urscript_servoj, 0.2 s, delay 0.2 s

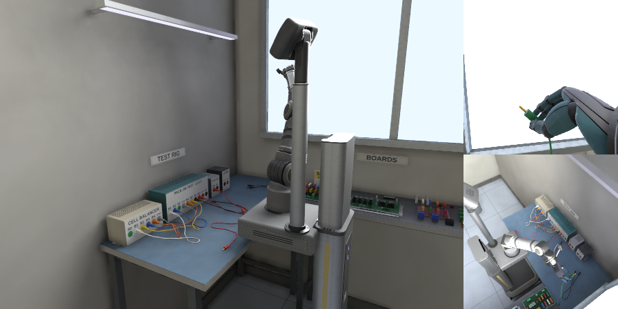R joints 111 22 62 49 -45 56 70, 219 -526 602, 52 -51 -68, -48 -84 26, 7, tips 13 29 104, 18 49 105, 4 48 105. Torso joints 578. Base. Camera -379 1131 625, 51 -83 -22, -86 -51 -2
servoj([1.9321, 0.3761, 1.0904, 0.8582, -0.7922, 0.9690, 1.2238])
rq_move(233)
set_thumb([0.013, 0.029, 0.104])
set_index([0.018, 0.049, 0.105])
set_middle([0.004, 0.048, 0.105])
set_torso([0.578])
set_base([0.000, 0.000, 0.0000])

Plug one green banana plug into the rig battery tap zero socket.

servoj([1.9307, 0.3773, 1.0901, 0.8567, -0.7928, 0.9701, 1.2230])
rq_move(255)
set_thumb([0.014, 0.042, 0.100])
set_index([0.017, 0.041, 0.102])
set_middle([0.004, 0.044, 0.103])
set_base([0.000, -0.002, -0.0001])
